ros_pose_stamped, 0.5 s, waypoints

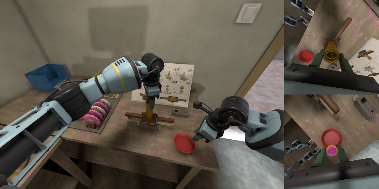R 479 -173 921, 13 22 -97, 86 -51 0, 35. L 580 46 991, 0 -1 -100, 93 36 0, 48. Base. Camera 177 15 1369, 77 14 -63, 18 -98 0
right_pose: {position: {x: 0.4785, y: -0.1729, z: 0.9207}, orientation: {x: -0.861, y: -0.492, z: -0.113, w: 0.066}}
right_gripper: {position: 0.0349}
left_pose: {position: {x: 0.5797, y: 0.0463, z: 0.9906}, orientation: {x: 0.565, y: 0.825, z: -0.004, w: 0.004}}
left_gripper: {position: 0.0481}
base: {forward: 0.0000, left: 0.0000, turn_left: 0.000}

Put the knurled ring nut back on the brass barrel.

right_pose: {position: {x: 0.4780, y: -0.1734, z: 0.9205}, orientation: {x: -0.861, y: -0.492, z: -0.113, w: 0.066}}
right_gripper: {position: 0.0221}
left_pose: {position: {x: 0.5802, y: 0.0451, z: 0.9805}, orientation: {x: 0.566, y: 0.824, z: -0.003, w: 0.004}}
left_gripper: {position: 0.0338}
base: {forward: -0.0002, left: 0.0003, turn_left: 0.000}
